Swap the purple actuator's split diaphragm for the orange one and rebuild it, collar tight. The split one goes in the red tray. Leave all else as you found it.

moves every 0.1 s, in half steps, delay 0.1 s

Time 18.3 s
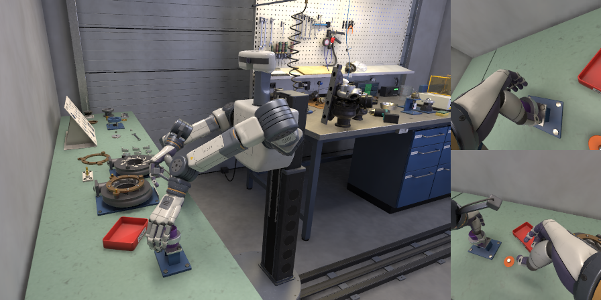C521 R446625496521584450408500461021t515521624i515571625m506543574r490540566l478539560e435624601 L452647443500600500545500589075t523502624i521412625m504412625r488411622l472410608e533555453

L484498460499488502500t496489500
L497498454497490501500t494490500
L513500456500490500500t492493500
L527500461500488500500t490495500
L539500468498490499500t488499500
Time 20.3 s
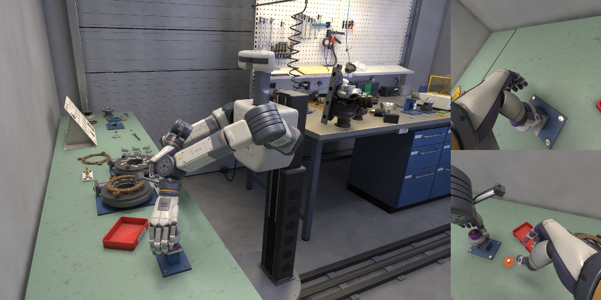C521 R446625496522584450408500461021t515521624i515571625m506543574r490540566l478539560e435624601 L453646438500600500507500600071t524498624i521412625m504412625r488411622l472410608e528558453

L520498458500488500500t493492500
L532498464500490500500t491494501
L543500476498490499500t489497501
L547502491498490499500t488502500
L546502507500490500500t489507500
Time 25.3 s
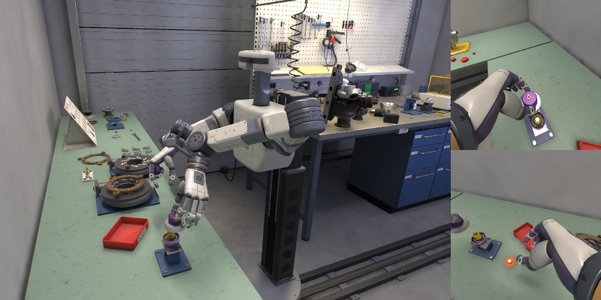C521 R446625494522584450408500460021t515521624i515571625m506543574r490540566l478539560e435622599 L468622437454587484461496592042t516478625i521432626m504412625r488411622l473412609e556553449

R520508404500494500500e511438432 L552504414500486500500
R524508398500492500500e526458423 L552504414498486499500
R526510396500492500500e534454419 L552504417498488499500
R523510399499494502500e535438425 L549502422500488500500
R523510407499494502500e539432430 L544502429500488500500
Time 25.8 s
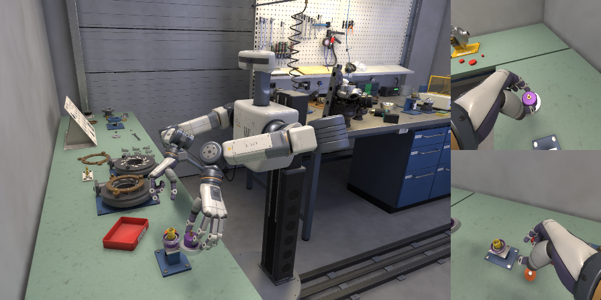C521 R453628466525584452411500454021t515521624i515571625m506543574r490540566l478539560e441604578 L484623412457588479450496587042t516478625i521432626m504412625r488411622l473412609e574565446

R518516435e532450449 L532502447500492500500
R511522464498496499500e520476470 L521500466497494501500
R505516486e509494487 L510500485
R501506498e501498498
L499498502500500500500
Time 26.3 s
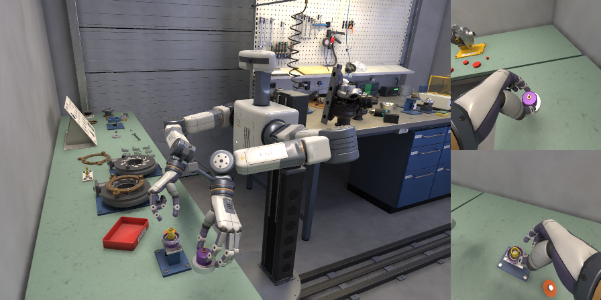C521 R456632454527584453413500451021t515521624i515571625m506543574r490540566l478539560e446597571 L490624401458587476445497583042t516478625i521432626m504412625r488411622l473412609e578568445

hold
hold
hold
R504518491t500502500i499498500
R510534482t500507499i500495499m500500499r500500499 L500500500
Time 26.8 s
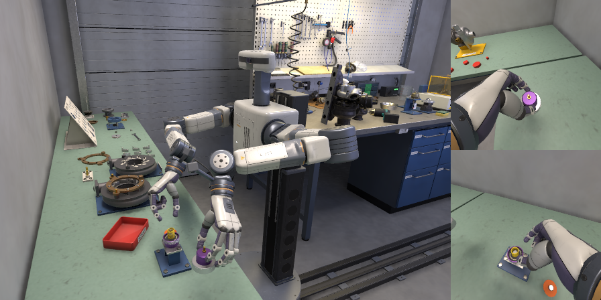C521 R456632454527584452413500451021t515521624i515571625m506543574r490540566l478539560e446597571 L490624401458587476445497583042t516478625i521432626m504412625r488411622l473412609e577568445

R512540479t500502500i500499500m500501500
R511534481
R509528484m500500501
R507518490
R503510495r500500501
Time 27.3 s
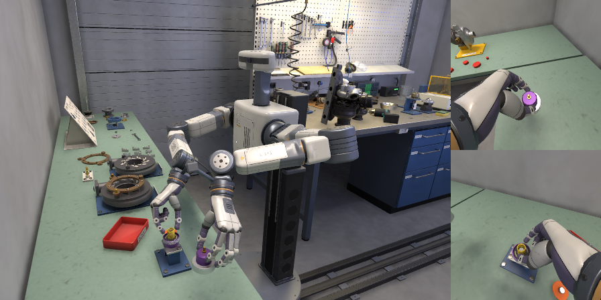C521 R459642449527584452413500451018t515524624i515570625m506544575r490540566l478539560e451601566 L490624401458587476445497583042t516478625i521432626m504412625r488411622l473412609e577568445

hold
hold
hold
R500500500t500505500i500489500
R500502500
Rt500505500i500494500
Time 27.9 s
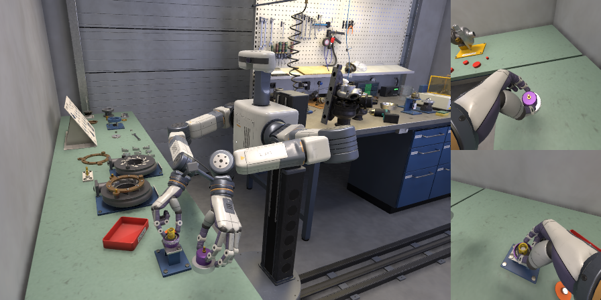C521 R459642448527584452413500451013t515526624i515564626m507543575r490540566l478539560e451602566 L490624401458587476445497583042t516478625i521432626m504412625r488411622l473412609e577568445

R500502500t501500500i500499500
Rt501505498i501494498m500500499r500500499l500500499
Rt501510497i502489496m500500497r500500497l501500497
Rt500513497i502487496
Rm500500497r500500497l501501497
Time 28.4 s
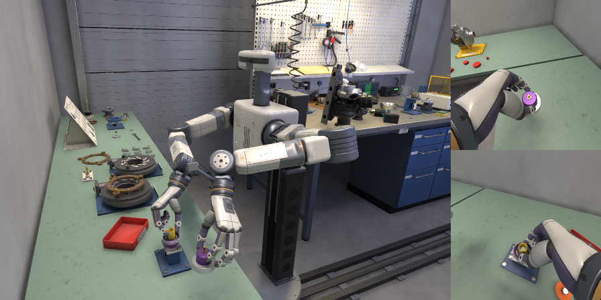C521 R459643448527584452413500451009t515528624i516560625m507544573r490540564l479539558e451602566 L490624401458587476445497583042t516478625i521432626m504412625r488411622l473412609e577568445

Rt501513497m500500497r500500497
Rm500500497r500500497l500500498
R500496500t501512497m500500497r500500497l500500498
R500490500
R500474500500504500500m500500497r500501497l500501498
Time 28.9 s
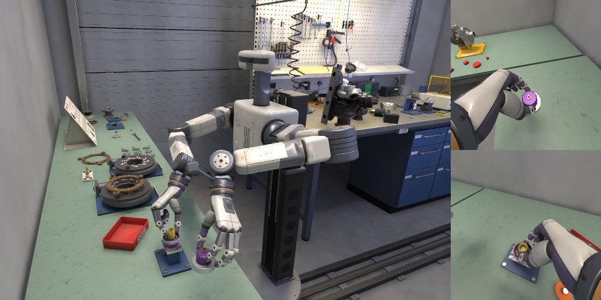C521 R459642448527584452413500451008t515529624i515560625m507544568r490540560l479540554e451601566 L490624401458587476445497583042t516478625i521432626m504412625r488411622l473412609e577568445

R501458503500506500500
R509450511500510500500m500500497r500501498l500501498
R516460523500514500500
R527504538500516500500m500501497r499501499l500501499
R536548549500516500500
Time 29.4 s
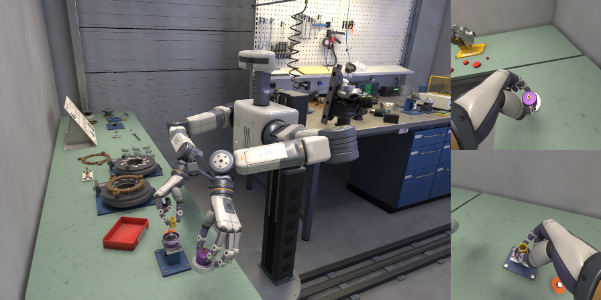C521 R462633452522584450409500459008t515529624i515560625m507544565r490541557l478541552e449597567 L490624401458587476445497583042t516478625i521432626m504412625r488411622l473412609e577568445

R539572556500514500500
R541574557500514500500r500501499
R540574554502514501500e496544512
R539574549502514501500e505562511
R526572533501512498500e513576509
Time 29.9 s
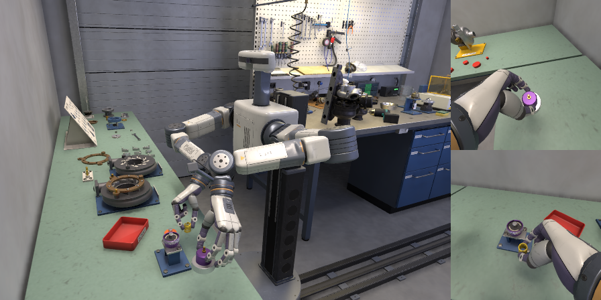C521 R472652467515584447404499472009t515529624i515560625m507545563r490543556l478542551e448609571 L490624401458587476445497583042t516478625i521432626m504412625r488411622l473412609e578568445

R512568518501510498500e517562504
R503552507e515544503
R502532501500502500500e511530502
R500516500500502500500e507516500
hold
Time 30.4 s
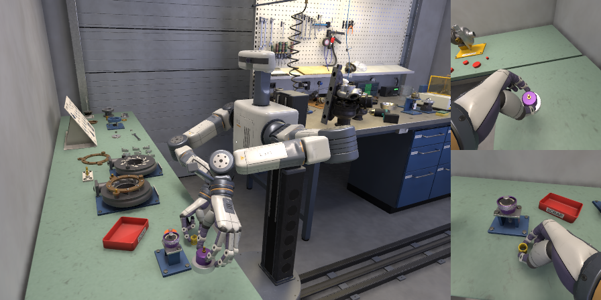C521 R475665470512584447402500478009t515529624i515560625m507545563r490543556l478542551e450620572 L490624401458587476445497583042t516478625i521432626m504412625r488411622l473412609e577568445

hold
hold
R501500498t501506498i501494498
Rt499500500i500500501
R500498500t500498500i500502500
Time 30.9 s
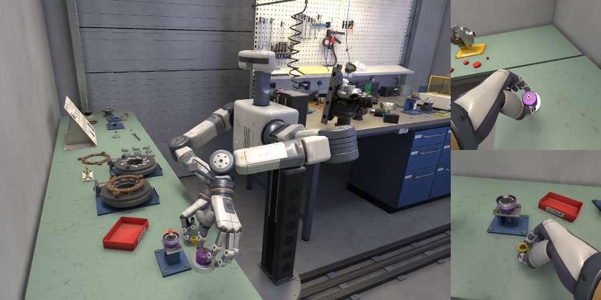C521 R475666470512584447402500479009t515528624i515561625m507545563r490543556l478542551e451620572 L490624401458587476445497583042t516478625i521432626m504412625r488411622l473412609e577568445

Rt500496500i500504499
Rt500494500i499508499m500500502r500499502l500499501
R500494500t500496500m500497504r500497503l500500503
R500474500500496500500t500499500i500504500m500498507r500498506l500499504
R497450498500494500500t500501500m499499507
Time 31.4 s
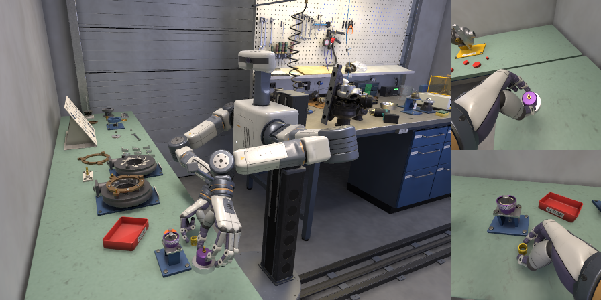C521 R475665470512584447402500479019t515523624i515569625m507544565r490541558l478541553e451620572 L490624401458587476445497583042t516478625i521432626m504412625r488411622l473412609e577568445

R484430489500490500500m499501506r500500503l501498504
R467422477500488500500r500500502
R449420465500486500500r500500502l501499503
R439424458500486500500m500500502r500500502e486430495
R437424454500486500500r500500502
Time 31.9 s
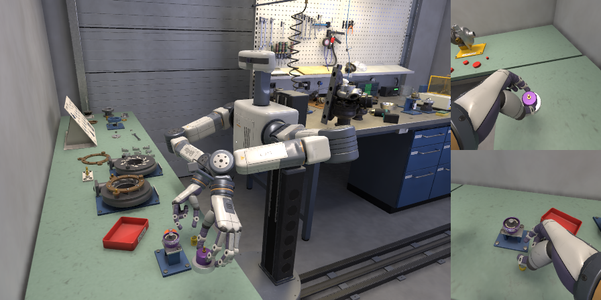C521 R468647466517584448405500469018t515524624i515570625m506543573r490540564l479539558e446609573 L490624401458587476445497583042t516478625i521432626m504412625r488411622l473412609e577568445

R443434456500488500500l500500501
R465468463500490500500
R487500474500492500500
R497510486
hold
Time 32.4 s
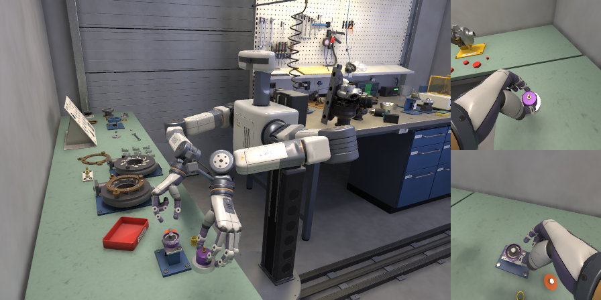C521 R457636455523584451409501459018t515524624i515570625m506543574r490540566l479539560e447599569 L490624401458587476445497583042t516478625i521432626m504412625r488411622l473412609e577568445

hold
hold
R503514492t500505500i499496500
R507526483
R509532480t500504500i500496500
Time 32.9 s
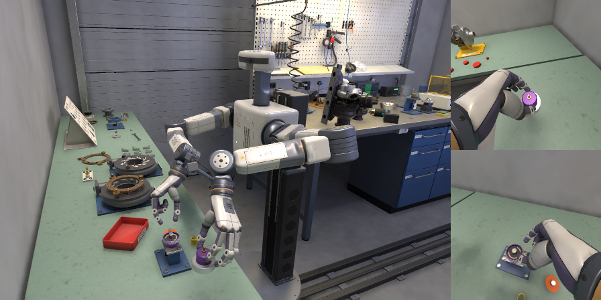C521 R457638453522584451409500459014t515526624i515568625m506543574r490540566l479539560e449600568 L490624401458587476445497583042t516478625i521432626m504412625r488411622l473412609e577568445

R510530482
R507526486t501505499i501494499m500501499r500500499l500500499
R505520489t500501500i500499500m500501500r500500501l501500500
R504514491t501505499i501495499m500500499r500500499l500500499
R501508496t499500500i500499500m500500501r500500501l500500501
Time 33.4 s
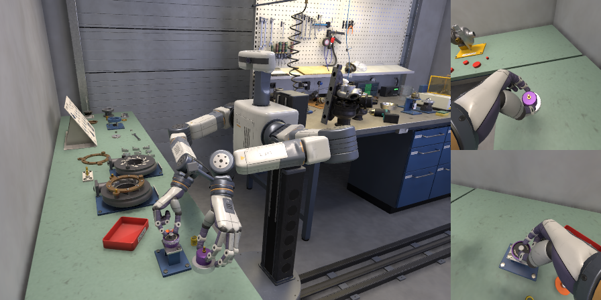C521 R459644449523584451409500459007t515531624i516563625m506544573r490540565l479539559e452603565 L490624401458587476445497583042t516478625i521432626m504412625r488411622l473412609e577568445

R501504498t500505499i500495499m500500499r500500499l500500499
Rt499497501i499502501m500500501r500500501l500500501
Ri499503501
Rt499496501
Rt499497501i500496501
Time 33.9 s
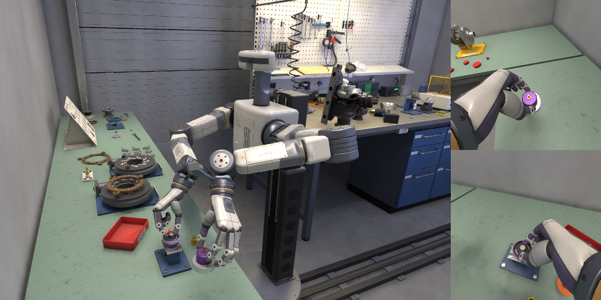C521 R459645449522584451409500459006t515532624i515563625m506543574r490540566l478539560e453603564 L490624401458587476445497583042t516478625i521432626m504412625r488411622l473412609e577568445

R501506498t499498500i500496500
Rt500499500i501494500
Ri501493499
hold
Ri501492499
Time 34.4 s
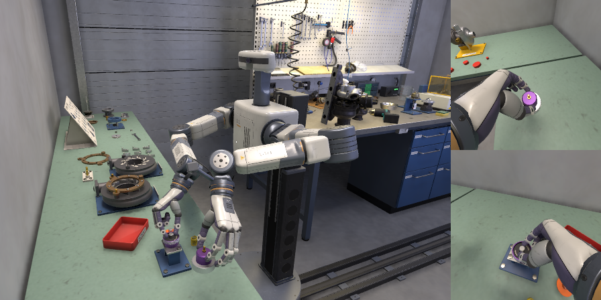C521 R459645449522584450409500459006t515530624i516558626m506543574r490540566l478539560e453603564 L490624401458587476445497583042t516478625i521432626m504412625r488411622l473412609e577568445

Rt500502500i501496499l501500499
Rt500507499i501491497m500500498r500500498l501500498
Rt501512497i502487495m500500497r500500497l501500497
R504504498t500513496i502486494m500500497r500500497
R504496498t500513496i502485494m500500497r500500497l501500497
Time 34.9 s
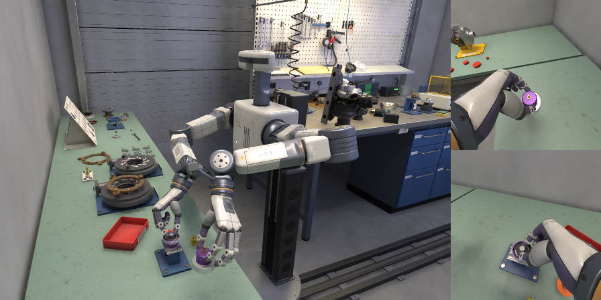C521 R459645449522584450409500459003t516532624i516556626m506543572r490540564l479539557e453603564 L490624401458587476445497583042t516478625i521432626m504412625r488411622l473412609e577568445

R504476498500500500500m500500497r500500497
R502454501t501510497i502487496m500500497r500500497l500500498
R489442512500504500500t501506499i501491498m500500497r500500497l500500498
R469448524500506500500t501505499i501493498m500500497e475464522
R443482541500506500500t501506499r500501499l500501499e459470542
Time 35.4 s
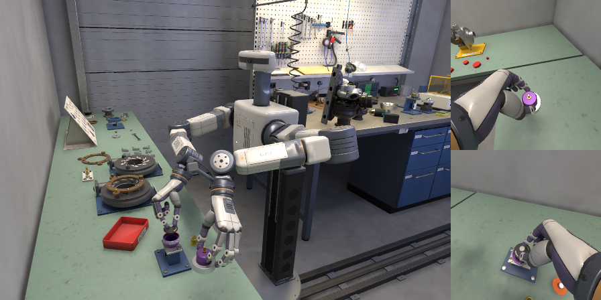C521 R456634451521584450408500462004t515530624i516556626m506544567r490540559l479539554e450597566 L491624401458587476445497583042t516478625i521432626m504412625r488411622l473412609e578568445

R425520553500504500500m500501499
R416538559500504500500r499502500
R416538559500504500500
R419536558500504500500
R420536559500504500500
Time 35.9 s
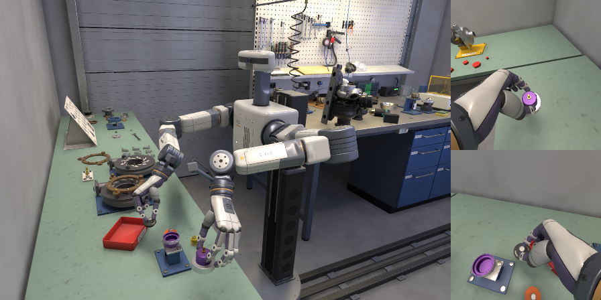C521 R437641464519584449406500465005t515530625i516556626m506545566r490541559l479540553e440598579 L490624401458587476445497584042t516478625i521432626m504412625r488411622l473412609e578568445

R421536558500504500500
R428534552500504500500
R444526539500504500500
R463516525
R482508512500502500500
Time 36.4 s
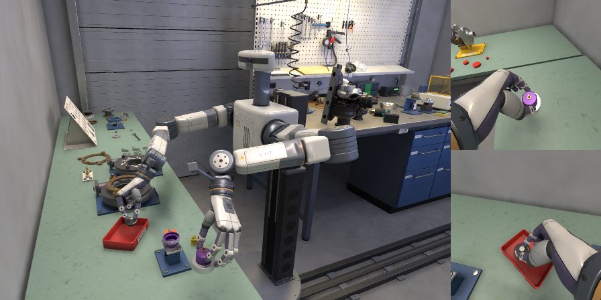C521 R418650478517584448405500469005t515530625i516556626m506545566r490541559l479540553e432602593 L490624401458587476445497583042t516478625i521432626m504412625r488411622l473412609e578568445

Rt502508498i501494498
hold
hold
R500518500
R500538500
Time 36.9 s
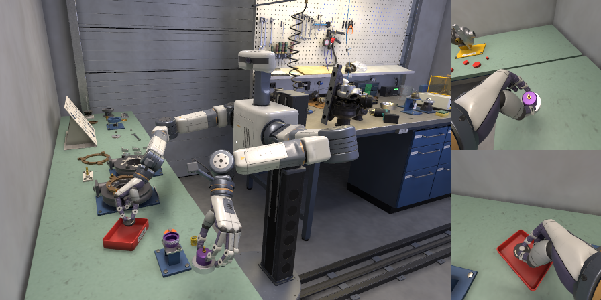C521 R417650478517584448405500469005t516531624i516556626m506545566r490541559l479540553e432603595 L490624401458587476445497583042t516478625i521432626m504412625r488411622l473412609e577568445

R502552501
R502554501
R500544500
R499528502
R500512500
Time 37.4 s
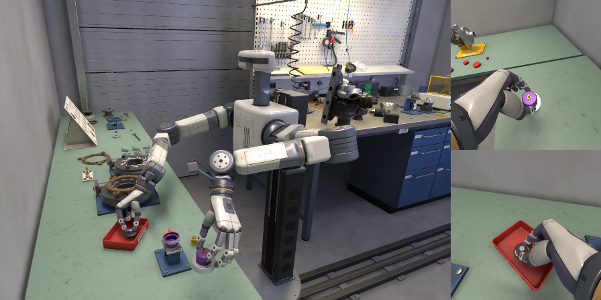C521 R417663478517584448405500469004t516531624i516556626m506545566r490541559l479540553e434610594 L490624401458587476445497583042t516478625i521432626m504412625r488411622l473412609e577568445

hold
Rt500508498i501492498r500501499l500501500
Rt500509498i501490497m500500499r500501498l500501499
Rt500508498i501492497
Rt500503499i500498499r500499500l500499500
Rt500499500i500502500m500500501r500499501
R500502500t500497500i500503500
Rt500494500i499505500
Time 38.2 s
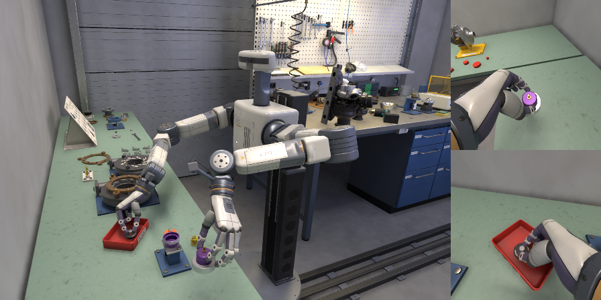C521 R417663478517584448405500469006t516530624i516557626m506545566r490541558l478540553e434610594 L490624401458587476445497583042t516478625i521432626m504412625r488411622l473412609e577568445

Rt500492500i499512499m500499503r500500503l500500502
R500496500t499492500i499512499m500499505r500500504l501500503
R500480500t499494500i499511499m500499505r500500504l501500503
R502462501500498500500t499500500i499502500r500500503l500500503
R517450507502496501500t500505500i500497501m500500502l500500502
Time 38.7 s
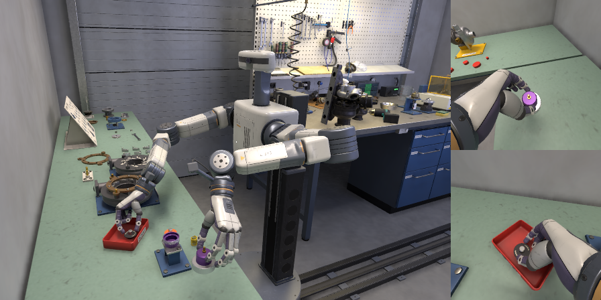C521 R417662478517584448405500469020t516522624i515570625m506544571r490541562l478540556e433609594 L490624401458587476445497583042t516478625i521432626m504412625r488411622l473412609e577568445

R536450515502494501500m500500502r500500502l500500502
R560466522502494501500t500504500
R579486530503494499500
R588496534m500500501r500499501l501499501
R587498533502496501500
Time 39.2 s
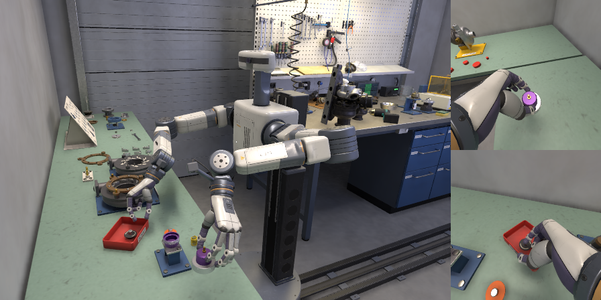C521 R432652484519585450406500465013t515527624i515567626m507543574r490541565l478540559e430604599 L490624401458587476445497583042t516478625i521432626m504412625r488411622l473412609e578568445

R580500528502494501500
R570502522503494499500
R548512509
R523522494
R507518493500498500500
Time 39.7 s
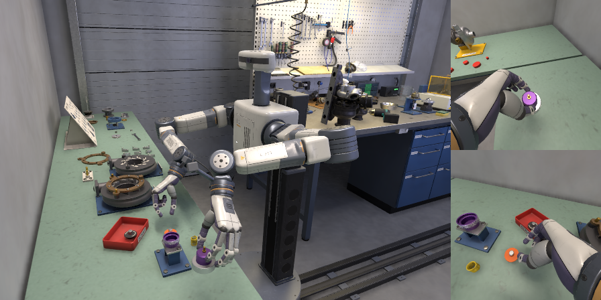C521 R449653490520586452408500462013t515527624i515567626m507543574r490540566l479539560e431606599 L490624401458587476445497583042t516478625i521432626m504412625r488411622l473412609e577568445

hold
hold
hold
hold
R504514488i500498500
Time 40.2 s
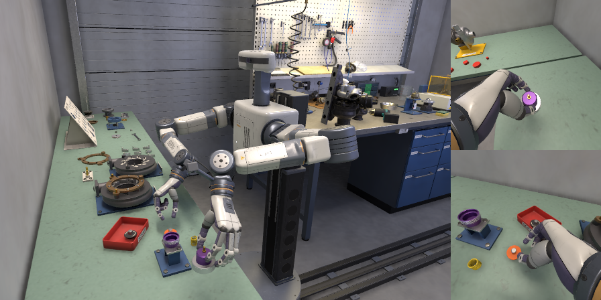C521 R450655489520585452408500461013t515527624i515567626m507543574r490540566l479539560e431606599 L490624401458587476445497583042t516478625i521432626m504412625r488411622l473412609e577568445

R508530478i500499500
R511536476
R509532480
R507526486
R507520490
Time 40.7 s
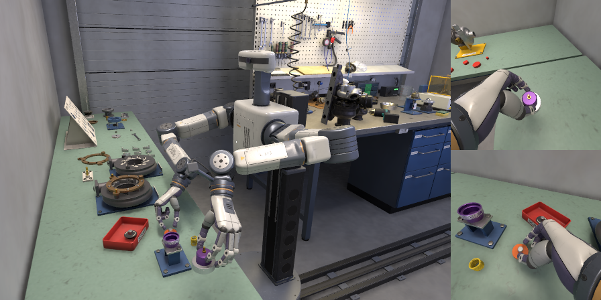C521 R452663484520586452408500461012t515527624i515566626m507543574r490540566l479539560e434611593 L490624401458587476445497583042t516478625i521432626m504412625r488411622l473412609e577568445

R503510495
R501502498
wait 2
R500504500t499505500i500494500
R500506500
Rt499500500i501493500
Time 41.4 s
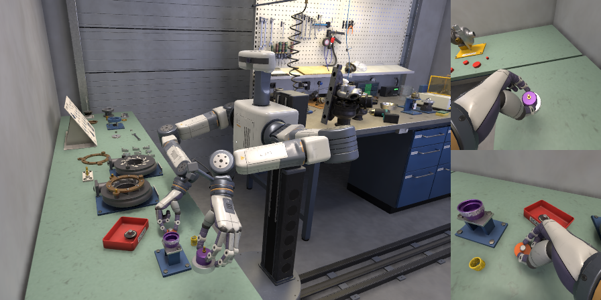C521 R452664483520585452408500461010t515528625i515562626m507543574r490540566l479539560e435612593 L490624401458587476445497583042t516478625i521432626m504412625r488411622l473412609e577568445

Rt500499500i501493500
Rt499502499i500497499
Rt500508498i501494497m500500499r500500499l500500499
Rt500511498i501492497m500500497r500500497l500500498
Rl501500497
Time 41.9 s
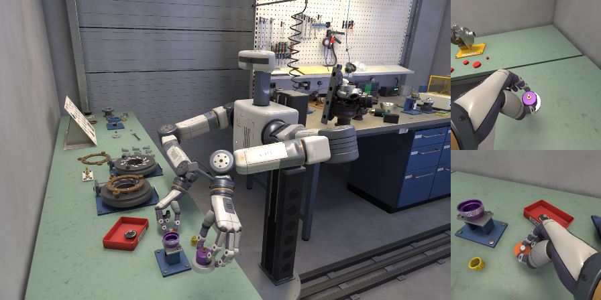C521 R452664483520585452408500461009t516528625i516559625m507543573r490540565l479539559e435612593 L490624401458587476445497583042t516478625i521432626m504412625r488411622l473412609e577568445

Ri501493498m500500497r500500497
Rm500500497l500501498
R500502500
R500496500m500500498r500501498l500501499
R501476498t500508498i501493498m500500498l500501499
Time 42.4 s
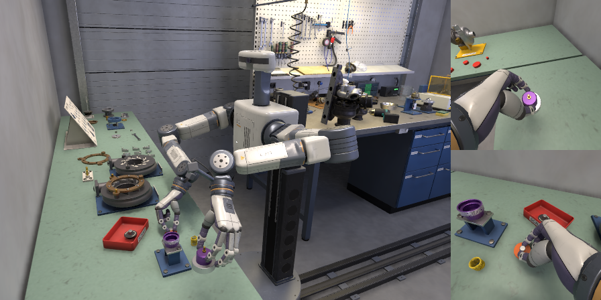C521 R452664483520585452408500461004t516531624i516557625m507543569r490540562l479540556e435612593 L490624401458587476445497583042t516478625i521432626m504412625r488411622l473412609e577568445

R501452496t500507498m500500497r500501498l500501498
R505436479500498500500t500505499i501495499m500501498r500501498
R509428455
R513434431
R519444416
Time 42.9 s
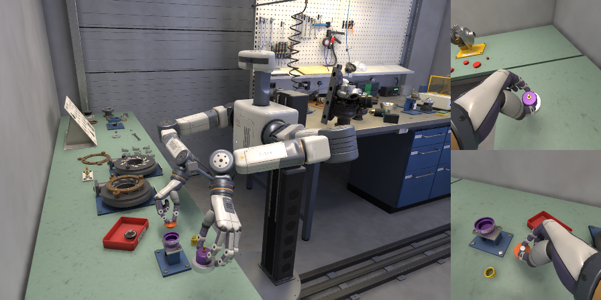C521 R454648474521585452408500460005t515531624i516557626m507545566r490542559l478541554e437603585 L490624401458587475445497583042t516478625i521432626m504412625r488411622l473412609e577568445

R521448410
R518448410500498500500i501494498
R517454415t501507498i501492497m500500499r500500499l500500499
R516468424t501509498i501491497m500500498r500501498
R510498454t501510497i501491496m500500498l500501498
